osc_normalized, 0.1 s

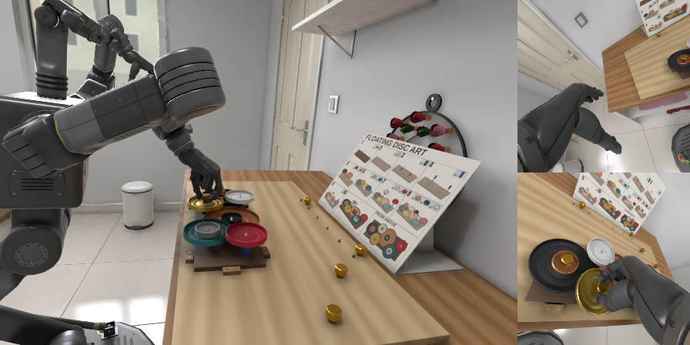R 383 -167 82, 0 1 -100, 82 -58 -1, 18, tips 15 30 124, 24 64 125, 6 63 125, -10 43 56, -22 42 51. L 281 250 347, 0 0 -100, -100 0 0, 96, tips 15 12 123, 21 -106 124, 4 -106 125, -13 -107 122, -28 -104 102. Base. Camera 158 -883 372, 46 84 -27, 89 -46 7

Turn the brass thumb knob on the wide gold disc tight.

[0.003, 0.002, -0.003, 0.001, 0.004, -0.309, 0.94, 0.000, 0.000, 0.000, 0.000, 0.000, 0.000, 0.000, 0.000, 0.000, 0.000, 0.000, 0.000, 0.000, 0.000, 0.000, 0.002, 0.000, -0.001, 0.000, 0.000, 0.000, -1.00, 0.000, 0.000, 0.000, 0.000, 0.000, 0.000, 0.000, 0.000, 0.000, 0.000, 0.000, 0.000, 0.000, 0.000, 0.000, 0.000, 0.000, 0.000]
